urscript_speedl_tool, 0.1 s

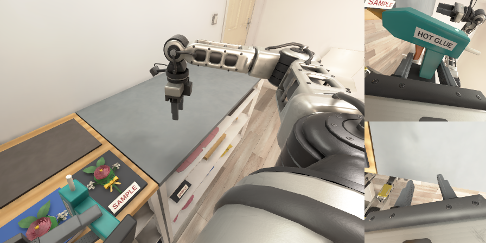R -15 321 437, -1 100 -1, 26 1 97, 52. L -150 304 86, 69 18 70, 12 -98 13, 53. Base. Head -46 40. Camera 1323, 0 64 76, 100 0 0

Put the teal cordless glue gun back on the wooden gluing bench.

speedl(in_tool([0.005, 0.006, 0.000, 0.00, 0.00, 0.00]), a=5) # right
rq_move(134) # right
speedl(in_tool([0.000, 0.000, 0.000, 0.00, 0.00, 0.00]), a=5) # left
rq_move(133) # left
set_base([0.000, 0.000, -0.23])
set_head([0.00, 0.00])
